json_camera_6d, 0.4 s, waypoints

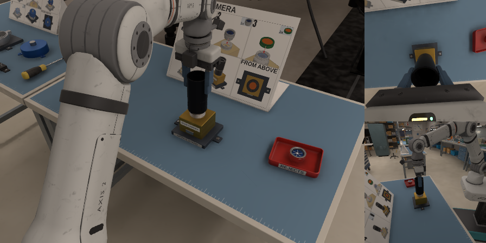R 41 -100 845, 3 76 65, 81 36 -46, 58. Camera 1499, -4 -76 -64
{"arm": {"position": [0.041, -0.100, 0.845], "rotation": [0.587, -0.534, 0.608, 0.809, 0.363, -0.462], "gripper": 0.058}}

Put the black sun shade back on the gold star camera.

{"arm": {"position": [0.042, -0.087, 0.856], "rotation": [0.587, -0.536, 0.607, 0.809, 0.363, -0.462], "gripper": 0.046}}
